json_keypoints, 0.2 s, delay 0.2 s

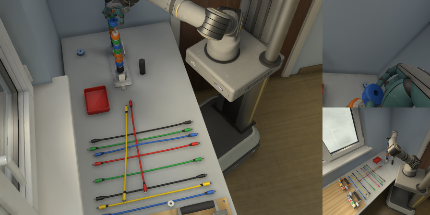R 391 -293 347, 16 6 -98, 37 -93 0, 17, tips 14 18 91, 14 58 92, 6 37 53. Base. Camera 915 683 1344, -35 -45 -82, -79 61 0
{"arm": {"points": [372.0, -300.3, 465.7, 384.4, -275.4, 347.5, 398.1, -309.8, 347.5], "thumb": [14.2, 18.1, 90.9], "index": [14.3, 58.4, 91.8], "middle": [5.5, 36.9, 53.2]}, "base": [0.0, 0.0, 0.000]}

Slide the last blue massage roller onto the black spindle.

{"arm": {"points": [370.6, -300.0, 444.1, 387.0, -281.6, 326.2, 395.4, -302.6, 326.2], "thumb": [14.7, 22.4, 89.3], "index": [15.3, 51.8, 89.5], "middle": [5.5, 36.9, 53.8]}, "base": [0.0, 0.1, 0.000]}
